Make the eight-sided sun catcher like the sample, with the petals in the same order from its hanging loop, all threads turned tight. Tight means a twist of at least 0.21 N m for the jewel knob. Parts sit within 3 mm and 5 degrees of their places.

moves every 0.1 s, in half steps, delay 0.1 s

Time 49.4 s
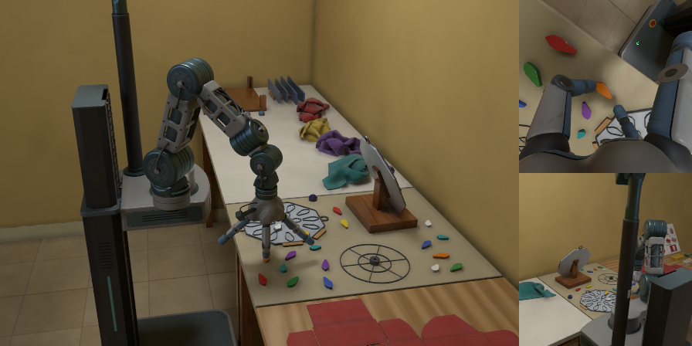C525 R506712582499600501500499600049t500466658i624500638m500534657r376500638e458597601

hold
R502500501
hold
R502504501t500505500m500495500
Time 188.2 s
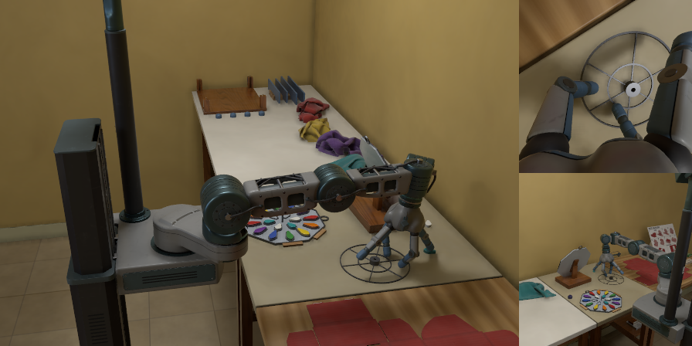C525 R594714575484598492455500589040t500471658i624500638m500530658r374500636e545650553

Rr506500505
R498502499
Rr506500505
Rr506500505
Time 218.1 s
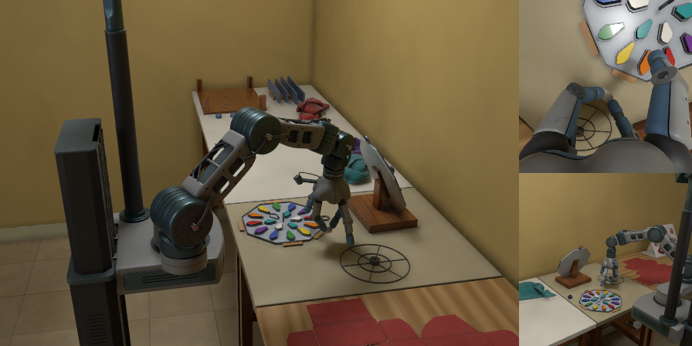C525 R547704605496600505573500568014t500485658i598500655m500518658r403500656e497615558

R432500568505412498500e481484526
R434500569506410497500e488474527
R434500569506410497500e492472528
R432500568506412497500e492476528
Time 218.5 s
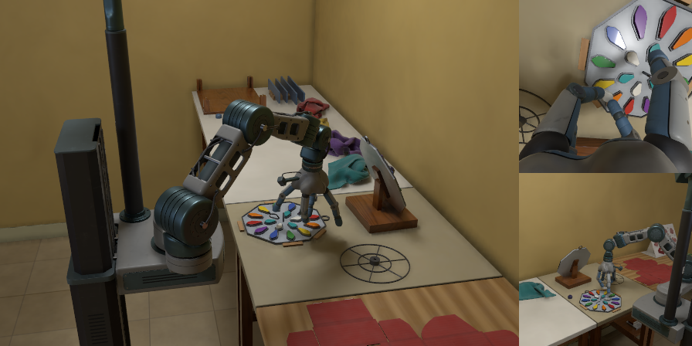C525 R533704619495600506517495598014t500485658i598500655m500518658r403500656e494610564

R432500568506412497500e495480531
R432500568506412497500e495484534
R433506566507412495500e492496536
R439514563507418495500e495498538
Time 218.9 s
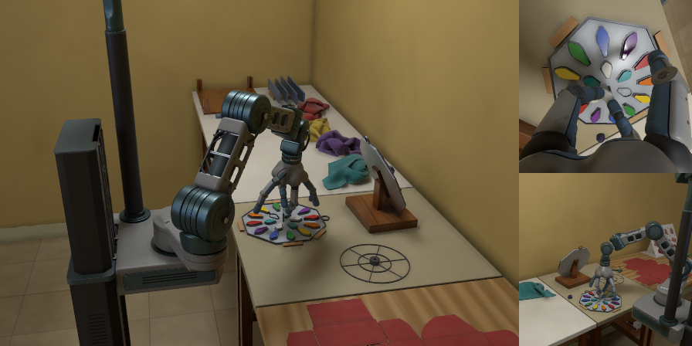C525 R518704633494600507455491589014t500485658i598500655m500518658r403500656e493608571

R453530545506440497500e502504538
R473540529503464499500
R490528510502484501500
R496510503
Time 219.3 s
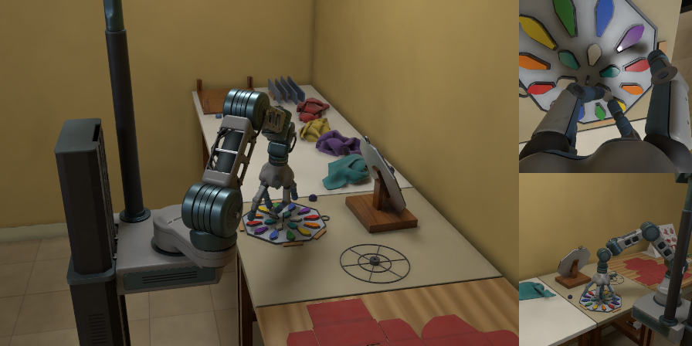C525 R512711640493599508429490570014t500485658i598500655m500518658r403500656e493609578

hold
hold
hold
R504498500
R508498502
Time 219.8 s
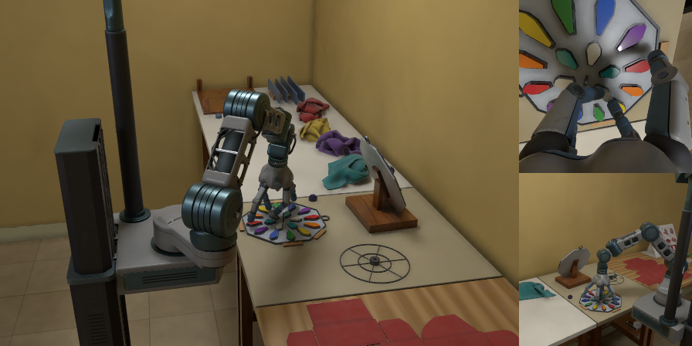C525 R512711640493599508429489570014t500485658i598500655m500518658r403500656e493609578

R508504502
R504510500
R502510496499502497500
R502506496496502495500
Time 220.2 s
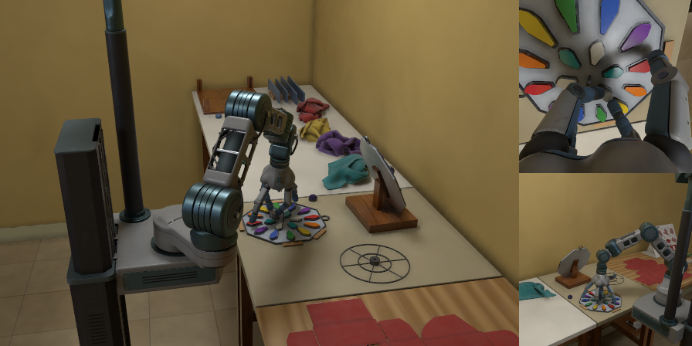C525 R513712640494600507430490571014t500485658i598500655m500518658r403500656e494610578

R501504498492500494500
R500504500489500492500
R497504501489500492500
R497504501492500494500
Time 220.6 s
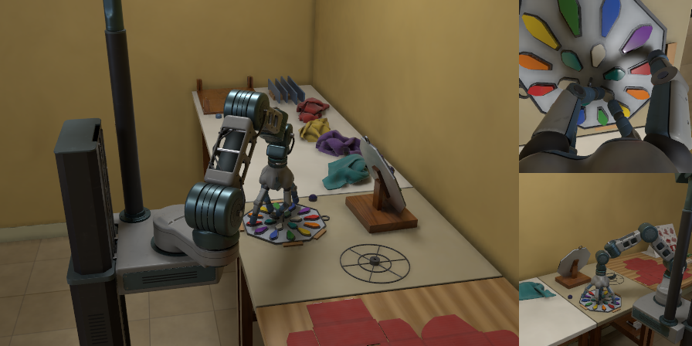C525 R513713640498600501429498571014t500485658i598500655m500519658r403500656e493610581

R499502502496500495500
hold
hold
hold
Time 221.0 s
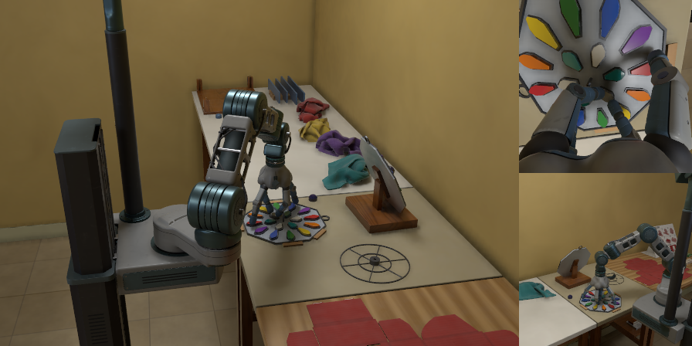C525 R513713640500600499429501571014t500485658i598500655m500518658r403500655e492610583

Rt500504498i507500497m500491496r493500497
Rt500499499i514500492m500497498r485500492
Rt500496500i519500488m500501499r480500488
Rt500495500r486500490
Ri511500492m500502500r487500489
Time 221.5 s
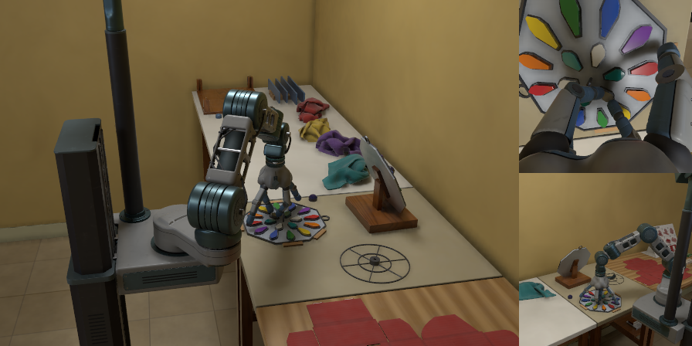C525 R513713640500600499429501571016t500483657i615500645m500519657r385500646e492610583

Rt500496501i507500494r491500492
R500498500t500496501i506500495r495500496
Rt500496501r497500498
R499492502t500496501
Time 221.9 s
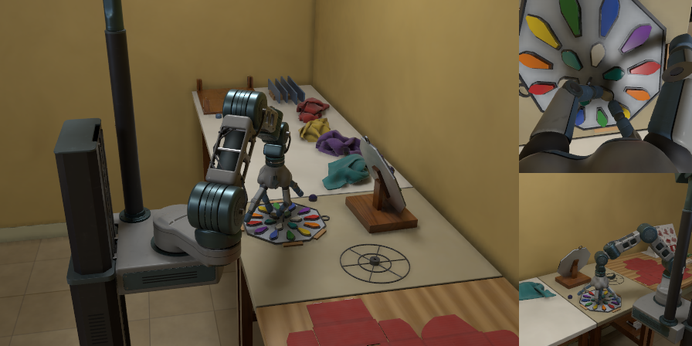C525 R513713640501600499429501571020t500480657i622500639m500520657r377500639e492610583

R498486504i502500499
R498472504502500501500t500500501
R497462501t500502500
R498470499502500501500
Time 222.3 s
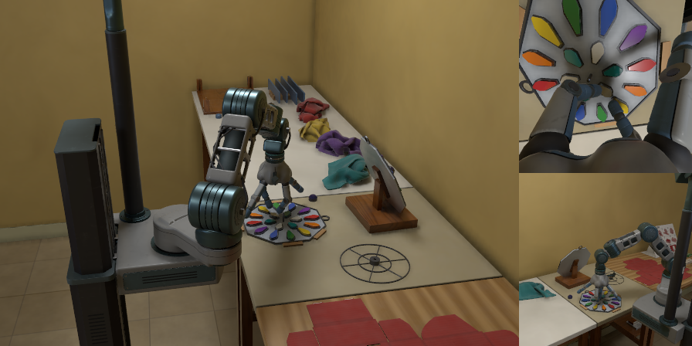C525 R512708641500600499429500571022t500479658i624500638m500520657r376500638e492608581

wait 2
Rt500501500
hold
Rt500497501i499500501m500503501r501500501
Rt500479506i492500507m500521506r508500507
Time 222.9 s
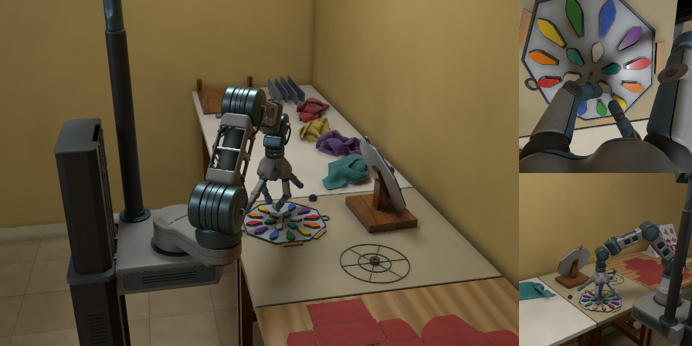C525 R512706641500600500429500571021t500480658i624500638m500520658r376500638e492608580

Rt500452506i481500514m500548507r519500514
Rt500445502i474500517m500563501r526500517
Rt500447495i477500513m500554494r523500513
Rt500457494m500533492
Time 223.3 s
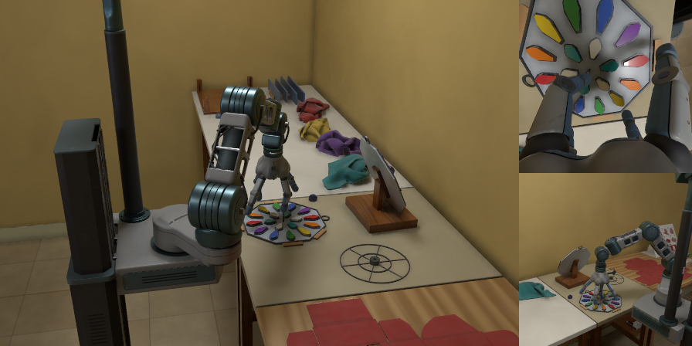C525 R512706641500600500429500571148t500417661i598500656m500584661r402500656e491607580

Rt500482494
Ri497500501
hold
R508496493t500511500i487500500m500489500r513500500
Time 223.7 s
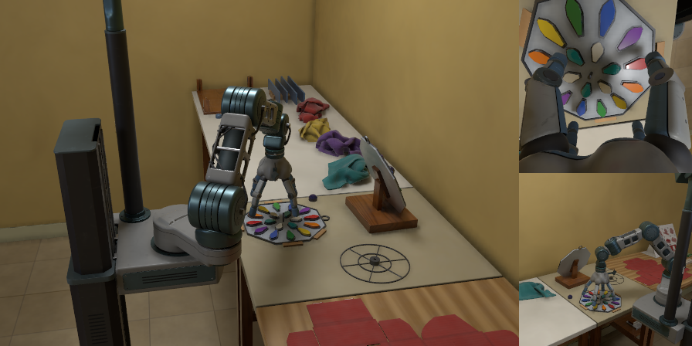C525 R512706641500600500429500571160t500407657i594500657m500593658r406500657e492608580

R521488482500502500500t500512500m500488500
R531486471500504500500t500511500i489500500m500489500r511500500
R535492464500506500500t500510499i489500499m500490499r511500499
R538496464500506500500t500511500i489500500m500489500r511500500
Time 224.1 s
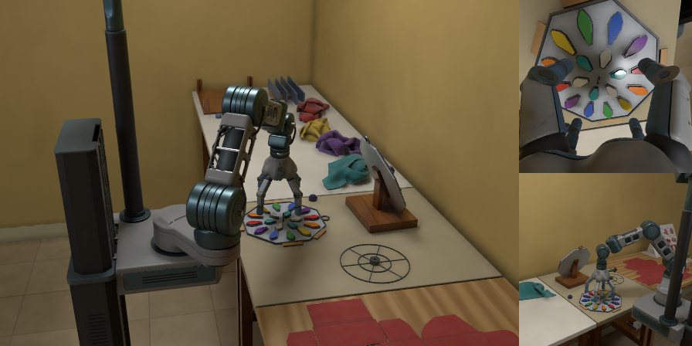C525 R519704635500600500432500573134t500424658i577500658m500578658r423500658e493606576

R538498464500506500500t500511500i489500500m500489500r511500500
R538500464t500512500i488500500m500489500r512500500e506504480
R538502464498504499500t500511500i488500500m500489500r512500500
R538500464498506499500t500511500i489500500m500489500r511500500
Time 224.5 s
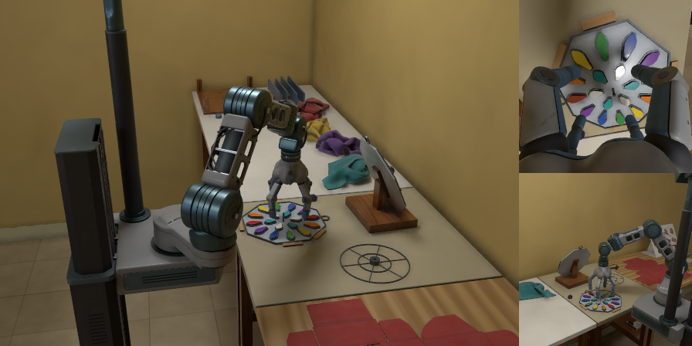C525 R526704628500600500434500575110t500437658i565500658m500566658r435500658e494606572

R540500464500506500500t500512500i488500500m500489500r512500500
R540500464500506500500t500512500i488500500m500489500r512500500
R538500464500506500500t500512500i488500500m500488500r512500500
R538500464500506500500t500512500i488500500m500488500r512500500
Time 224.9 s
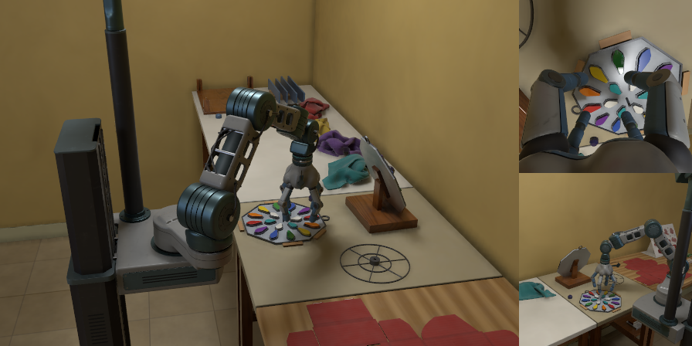C525 R535704620500600500437500578078t500454658i550500658m500551658r450500658e497606568

R538500464t500512500i488500500m500488500r512500500
R538500464500504500500t500513500i487500500m500487500r513500500
R538500464500506500500t500506500i487500500m500487500r513500500
R540500464500506500500t500505500i494500500m500494500r506500500
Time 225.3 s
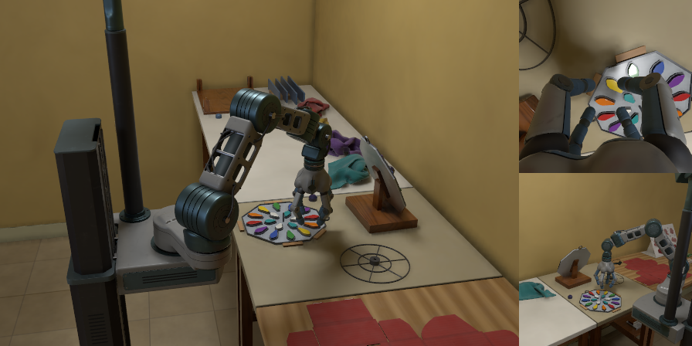C525 R542704613499600500440500580053t500466658i536500658m500538658r463500658e500606565

R540498464498506499500i495500500m500494500r505500500
R538500464499506497500t500504499i496500499m500496499r504500499
R537500465501506498500t500506498i491500497m500490497r509500497
R538500464500504500500t500499500i499500500m500498500r501500500e511510483
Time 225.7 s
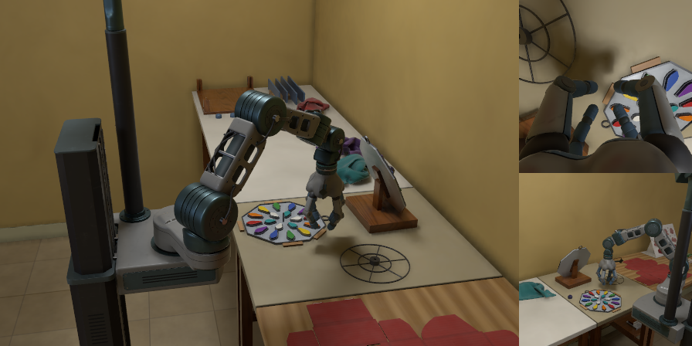C525 R550704606500600500443500582041t500471657i530500657m500531657r470500657e502606562

R538500464500504500500t500498501
R538500464500506500500t500497501
R538500464500506500500
R540500464500506500500
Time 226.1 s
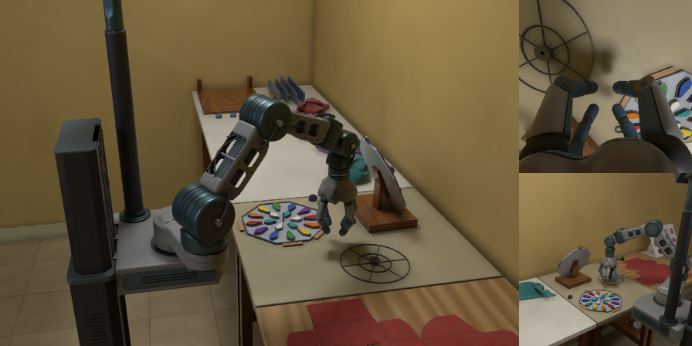C525 R559704597499600500447500585043t500469658i531500658m500531658r469500658e506608559

R539500466
R538500464498504499500
R538500464498506499500
R538500464500506500500
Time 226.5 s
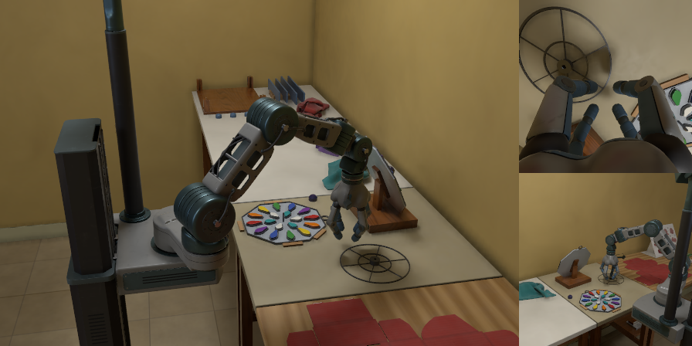C525 R567704590500600500450500587043t500469658i531500658m500531658r469500658e510609556

R538500464500506500500
R538500464500506500500
R539500466501506498500
R539504466
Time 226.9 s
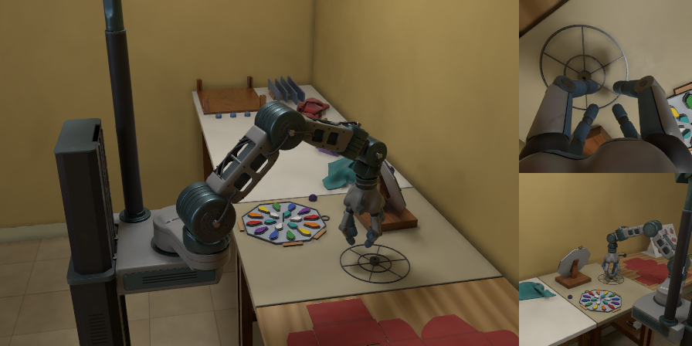C525 R574704583500600500453500588043t500469658i531500658m500531658r469500658e514611553

R537510465498504499500
R530522469498506499500e520522493
R523532478e516526495
R515530485
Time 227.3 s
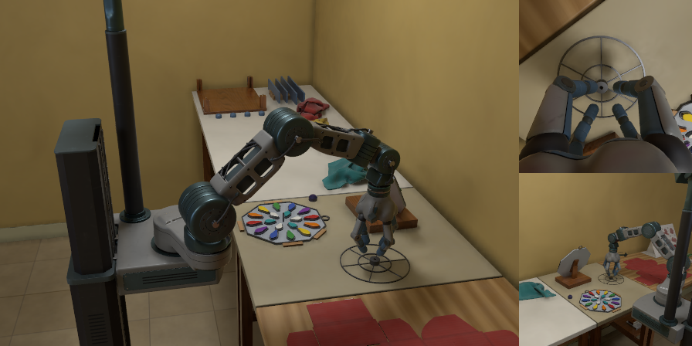C525 R580708577500600500456500590043t500469658i531500658m500531658r469500658e519615552

hold
hold
hold
hold
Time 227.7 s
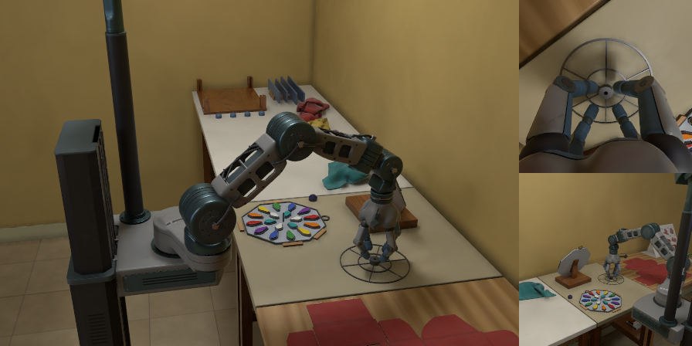C525 R581710576500600500456500590043t500469658i531500658m500531658r469500658e519616552

hold
hold
hold
R499500502
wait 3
R500520500500502500500
R500538500
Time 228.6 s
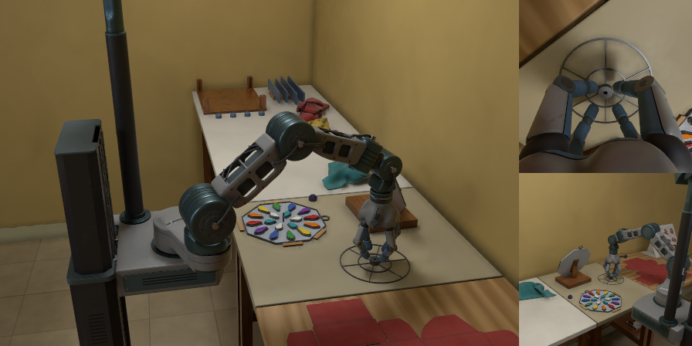C525 R581710576500600500456500590043t500469658i531500658m500531658r469500658e520617552

R500534500
hold
hold
hold
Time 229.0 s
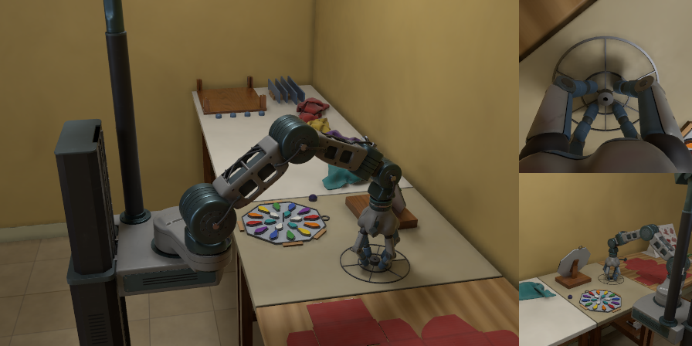C525 R581716576500600500457500590043t500469658i531500658m500531658r469500658e521618553

hold
Rt500505500i495500500m500495500r505500500
hold
Rt500505500i495500500m500494500r505500500
Rt500505500i495500500m500494500r505500500
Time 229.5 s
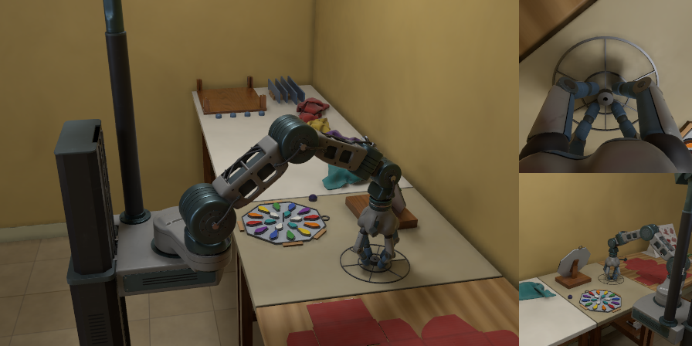C525 R581716576500600500457500590034t500473658i527500658m500526658r473500658e521618553

Rt500505500i495500500m500494500r505500500
Rt500505500i494500500m500494500r505500500
R500500500t500506499i494500499m500493499r506500499
Rt500507499i492500499m500492499r507500499
Rt500508499i492500499m500491499r508500499
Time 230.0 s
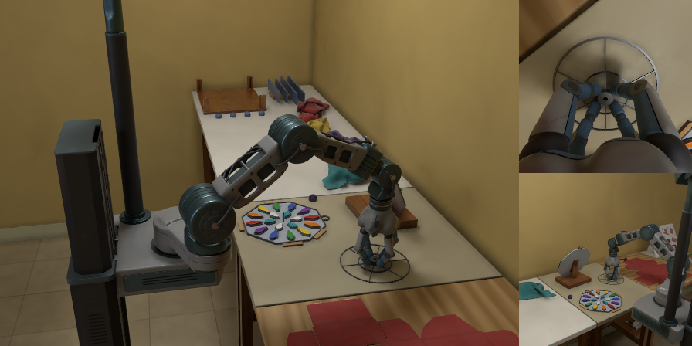C525 R581715576500600500457500590028t500477659i524500659m500523660r475500659e521618552

Rt500509498i491500498m500490498r509500498
Rt500510498i489500498m500489498r510500498
Rt500511497i488500497m500487497r511500497
Rt500512497m500486496r512500497
Rt500513497i486500497m500485496r513500497
